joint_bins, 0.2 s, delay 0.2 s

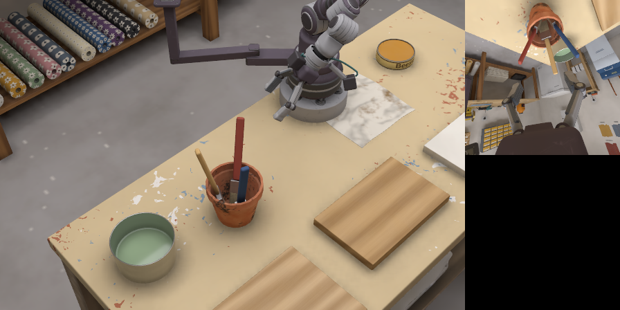R joints -33 40 -68 59 -22 78 -100, 326 -100 288, 14 -62 -77, 98 22 0, 70. Camera 1229 -109 1102, -68 -6 -73, -5 100 -3

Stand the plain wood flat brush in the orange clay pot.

done
